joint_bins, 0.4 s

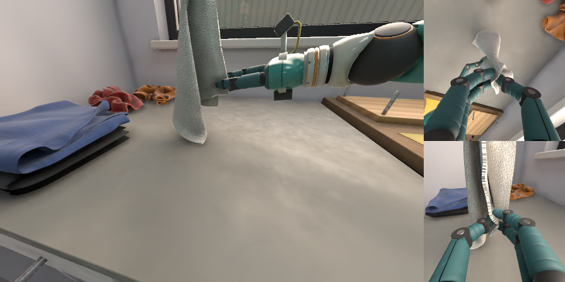R joints 78 52 -67 103 130 -11 29, 517 78 922, 21 95 -22, 98 -22 0, 0, tips 0 -6 146, 12 4 147, -12 4 148. L joints 121 60 -68 95 -78 99 91, 520 128 1085, 15 -2 -99, 88 46 12, 0, tips 0 9 145, 12 -6 146, -12 -7 145. Torso joints 422. Base. Head 14 32. Camera 188 22 976, 83 21 -52, 25 -97 0

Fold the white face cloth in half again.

160 151 115 118 146 78 134 0 128 128 128 128 128 128 128 128 128 126 137 129 151 111 108 175 0 128 128 128 128 128 128 128 128 128 129 128 128 128 128 128
